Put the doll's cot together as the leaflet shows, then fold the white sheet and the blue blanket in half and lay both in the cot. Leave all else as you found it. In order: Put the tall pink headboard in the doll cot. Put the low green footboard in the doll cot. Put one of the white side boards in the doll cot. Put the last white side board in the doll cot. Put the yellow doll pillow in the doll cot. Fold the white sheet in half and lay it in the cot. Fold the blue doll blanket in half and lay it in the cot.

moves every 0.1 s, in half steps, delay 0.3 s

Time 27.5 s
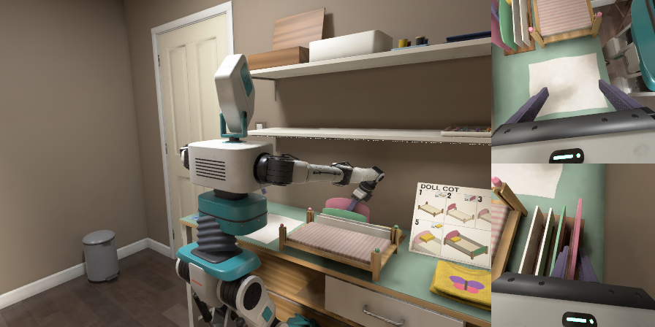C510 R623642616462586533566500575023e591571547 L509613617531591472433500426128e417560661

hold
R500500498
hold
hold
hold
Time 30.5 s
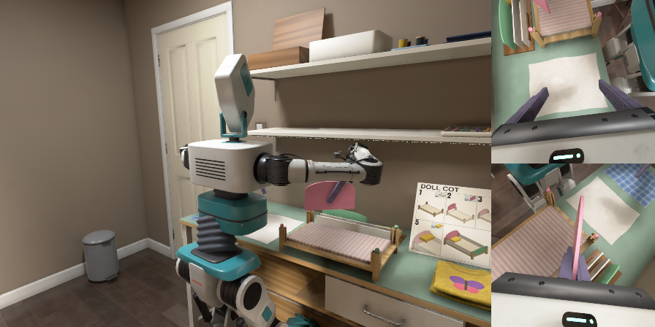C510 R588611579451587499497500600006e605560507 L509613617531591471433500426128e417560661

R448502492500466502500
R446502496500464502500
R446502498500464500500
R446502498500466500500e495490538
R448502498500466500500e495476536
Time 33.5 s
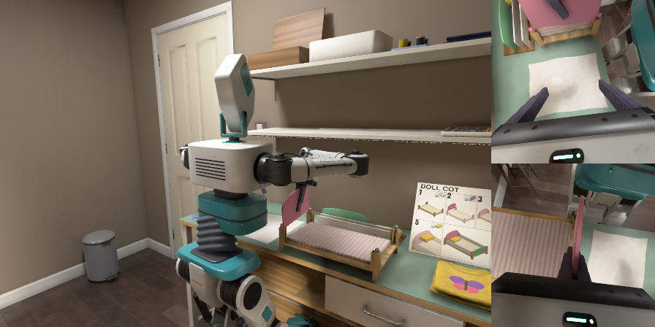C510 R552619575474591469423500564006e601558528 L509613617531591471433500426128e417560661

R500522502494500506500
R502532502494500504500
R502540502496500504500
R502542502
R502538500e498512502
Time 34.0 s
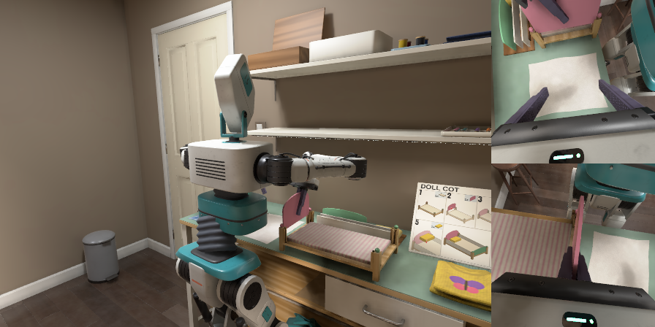C510 R552625576469587463423500564006e600562531 L509613617531591472433500426128e417560661

R500528500
R500518500
R500508500
R500504500
hold
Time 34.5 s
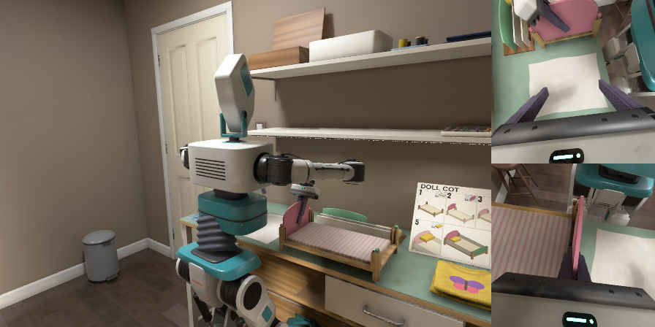C510 R552634576468587462423500564006e599566532 L509613617531591471433500426128e417560661

hold
R500500500
hold
hold
hold
R500500500500500500516
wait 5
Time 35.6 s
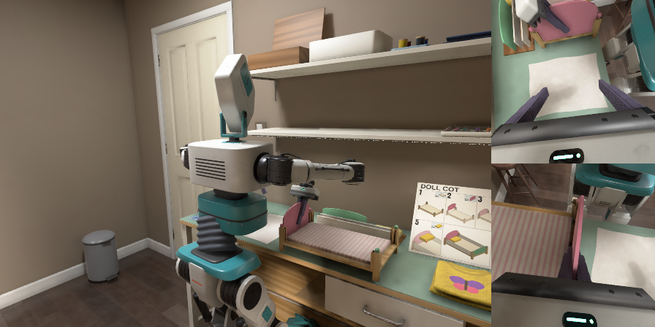C510 R552635576468587462423500564006e599566532 L509613617531591471433500426128e417560661

R502490502
R507468509
R517442519
R526422532
R537422543e492450529
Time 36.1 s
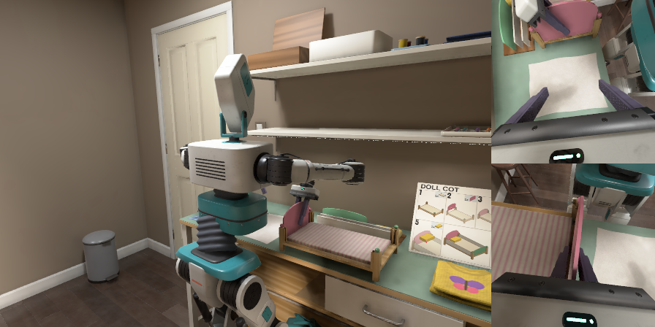C510 R553633576468587462423500564022e600565532 L509613617531591471433500426128e417560661

R548436558e481436545 Le498504500
R559452571498502500500e472444554
R564468579500510500500e465464560
R562484577500520498500
R557496563500530498500
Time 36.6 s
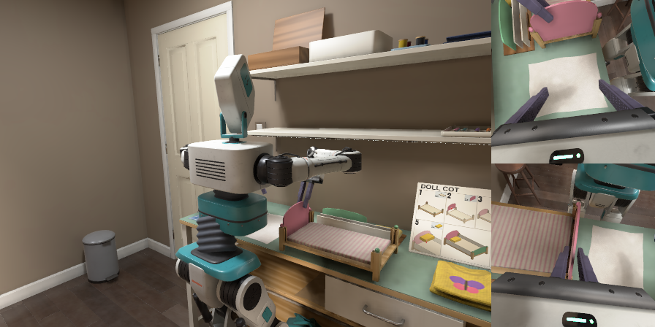C510 R563614588468587462424500564022e596551542 L509613617531591472433500426128e417560661

R549506544500536498500
R542514523502538498500
R537516511502538498500
R536516505500538500500
R536516503500538500500
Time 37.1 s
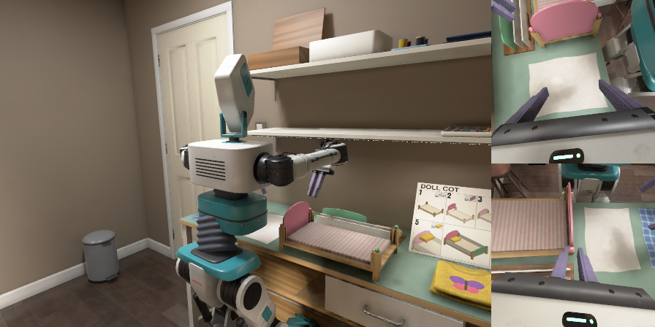C510 R577611604460586469439500579022e589551552 L509613617531591472433500426128e417560661

R536516505500538498500
R534516505500538500500
R536516505500538500500
R538516503500536500500
R536514505500536500500
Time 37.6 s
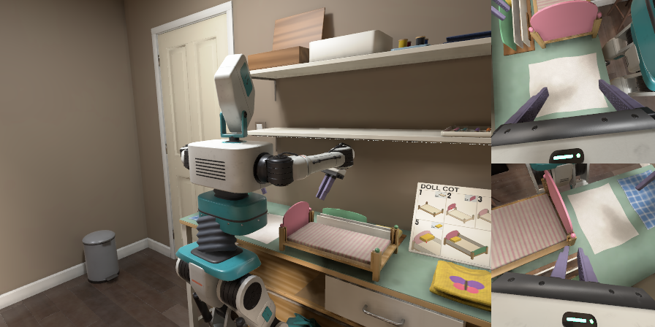C510 R587615606452587486472500596022e594553545 L509613617531591471433500426128e417560661

R536514505502538498500
R538514505502538498500
R538514505500538500500
R538514505500538500500
R538514505500536500500
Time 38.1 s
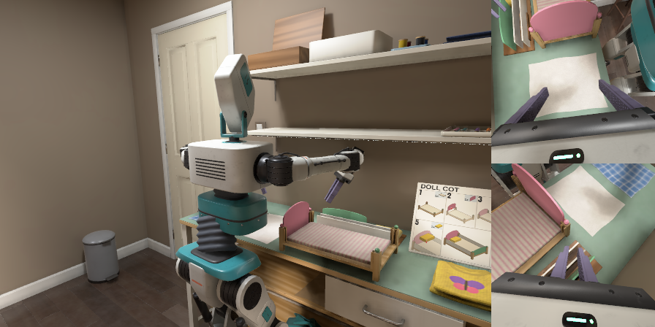C510 R597619607450587504508500600022e598556537 L509613617531591471433500426128e417560661

R540514503500536500500
R540514505500538500500
R538514505500536500500
R534512503502532500500
R526510502502526500500
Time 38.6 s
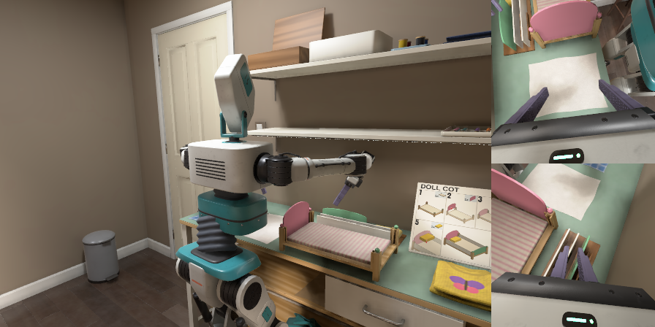C510 R608623609455587521542500591022e601558530 L509613617531591471433500426128e417560661

R518506501500516500500
hold
R502502500500502498500
hold
hold
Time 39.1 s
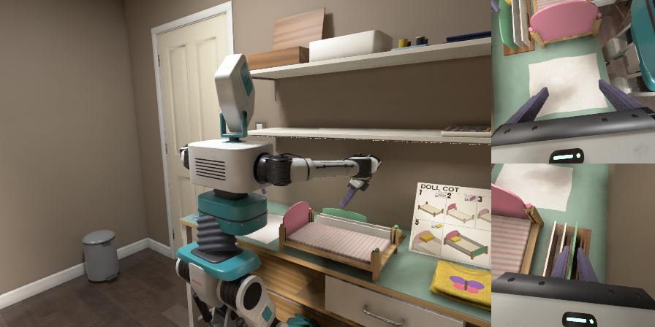C510 R616626609462586533565500576022e602560524 L509613617531591471433500426128e417560661

R500522500
R500546500
R500562500
R502564500
R500556498
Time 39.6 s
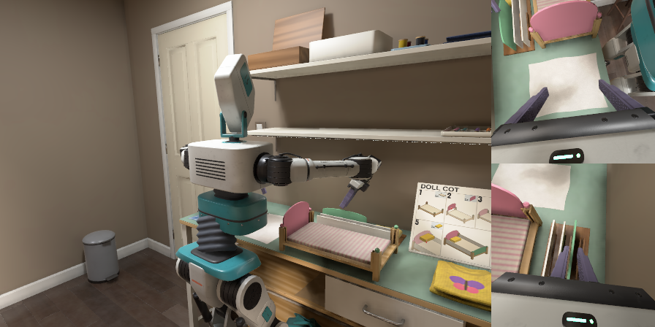C510 R616628609463587533566500575022e603560523 L509613617531591471433500426128e417560661

R500540500
R500522500
hold
hold
R500500500500500500478
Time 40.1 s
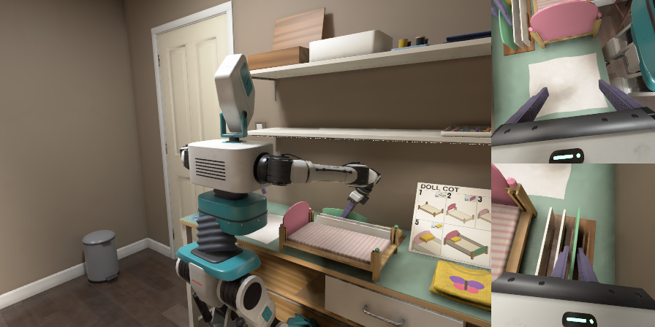C510 R616644609462587533566500575022e601568526 L509613617531591472433500426128e417560661

hold
hold
R500498500
hold
hold
hold
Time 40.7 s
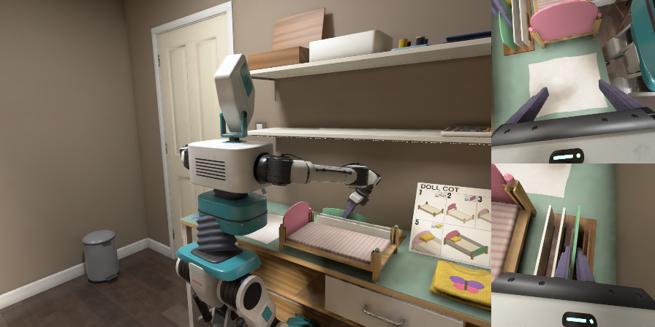C510 R616644609462587533566500575006e601568526 L509613617531591471433500426128e417560661

R500500500
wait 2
R500474500
R500446500
R500426498
R496418496
R488418479500504502500
R477424458500510502500e516458425
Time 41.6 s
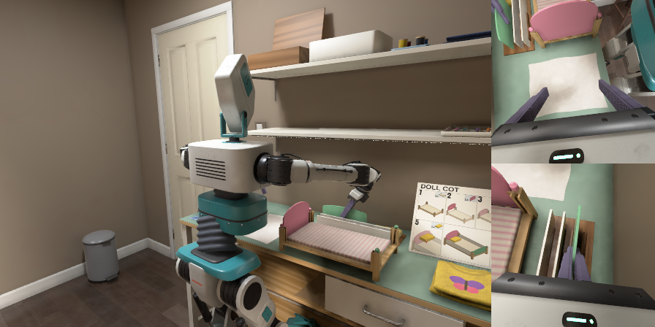C510 R617638609463587533566500575005e602566525 L509613617531591471433500426128e417560661

R473442436500516502500e510466396
R468462419500522502500e501478378
R471476412500526502500e491484375
R477480410500530502500
R490486417500532502500
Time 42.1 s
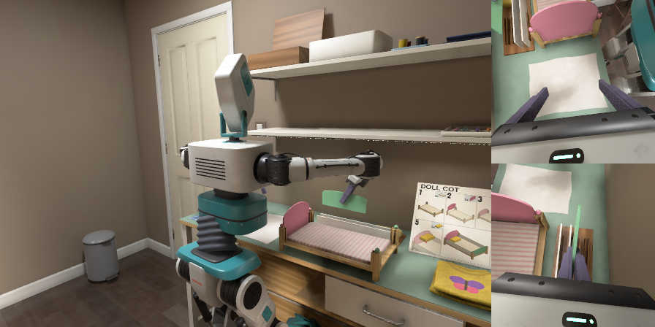C510 R612618600466587536571500570005e605555508 L509613617531591471433500426128e417560661

R502490424500534502500
R509492429500534502500
R513492431500534500500
R513494431498536500500
R513494431498536502500
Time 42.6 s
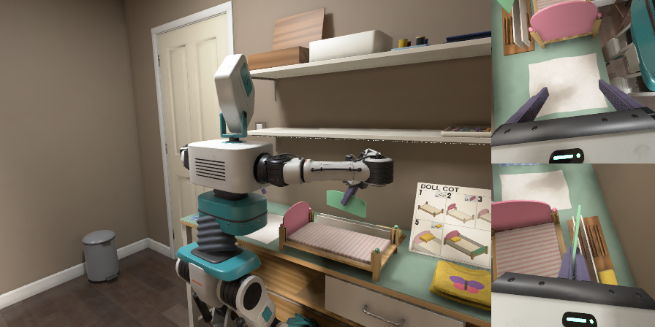C510 R608613577477586545589500546005e599553476 L509613617531591471433500426128e417561661

R515494431500534502500
R519494433500534500500
R521498433500534500500
R521500435500534500500
R523500438500536500500
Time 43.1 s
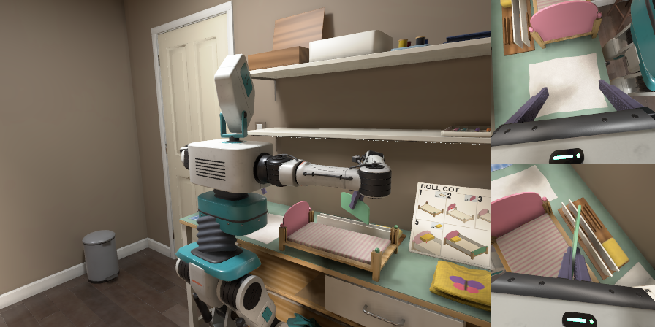C510 R612611556495586550600500510005e584556452 L509613617531591471433500426128e417561661

R525502438498536500500
R527506438498534500500e456512471
R529506438500534500500
R529504438500536500500
R527504438500536500500
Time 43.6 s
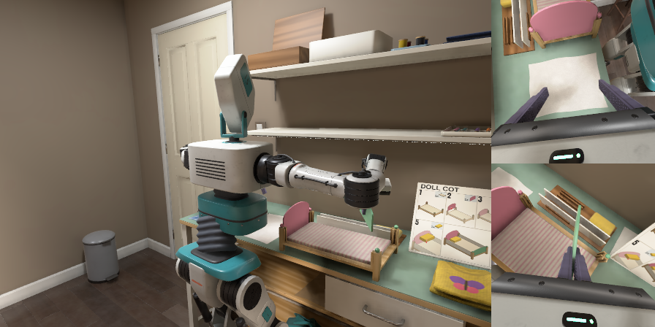C510 R618611540511586549598500479005e573558442 L509613617531591471433500426128e417561661

R524504442500534500500
R524504444498532500500
R519504455498524500500
R512502469500516500500
R507500484500510500500
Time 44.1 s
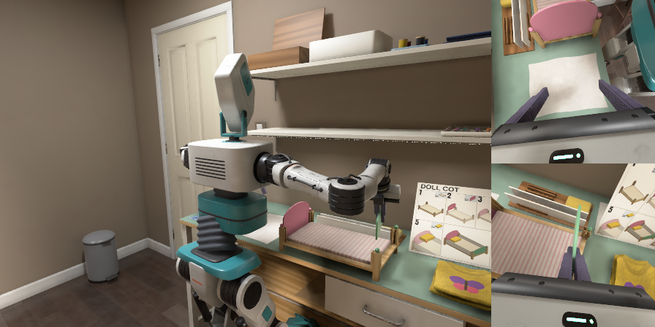C510 R626612523527586543585500447005e561560435 L509613617531591471433500426128e417560661

R502500496
hold
hold
hold
hold
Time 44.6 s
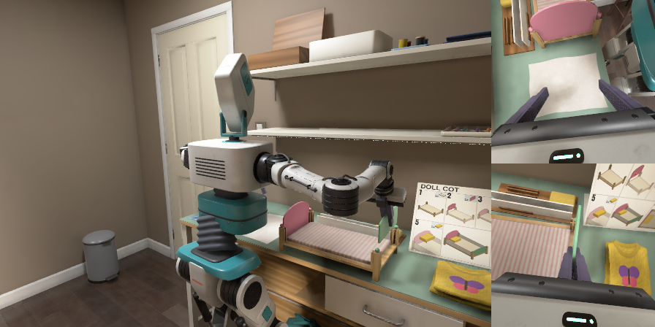C510 R629613515533586538576500436005e557559433 L509613617531591471433500426128e417560661

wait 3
R498512498496500506500e512506505
R498522498489500509500
R500524500487498509500
R502522502489500507500
R502518504
R502512504498500502500
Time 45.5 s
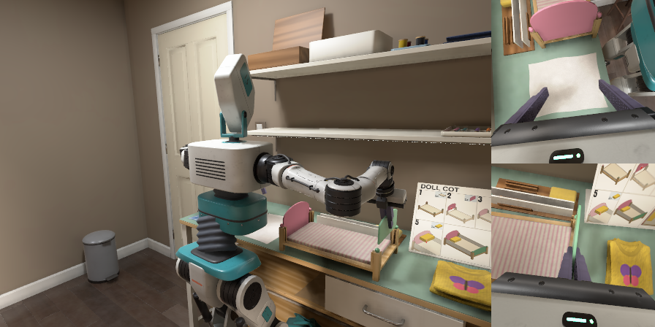C510 R629615515529589535577500436005e560560435 L509613617531591472433500426128e417561661

R504510504502500498500
R504510504506500496500
R502510500506500494500
R500512500506500494500
R500518500506500494500
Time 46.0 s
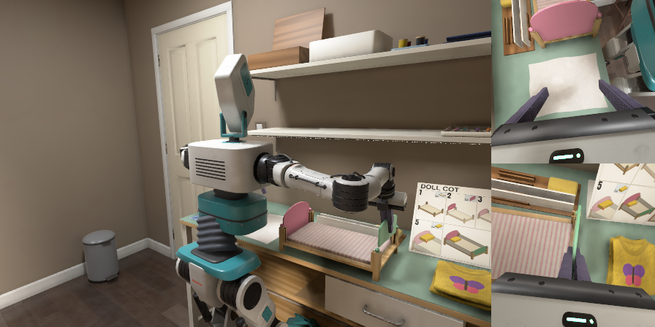C510 R629620516526591531577500436006e564558437 L509613617531591472433500426128e417560661

R498524500506500494500
R498532498506500496500
R498540498504500498500
R498542498
R498538498e504504502
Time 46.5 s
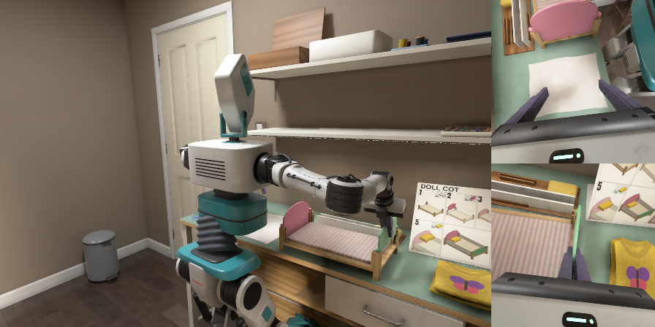C510 R629625516532587537577499436006e559559434 L509613617531591471433500426128e417560661

R500528500e502506500
R500518500
hold
hold
hold
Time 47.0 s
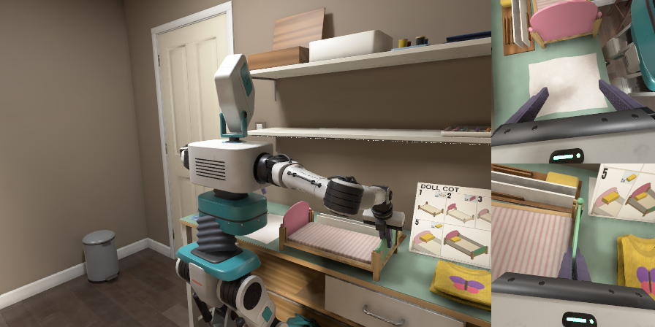C510 R629635516532587539577500436005e559559434 L509613617531591471433500426128e417560661

R500500500500500500517
hold
hold
hold
hold
hold
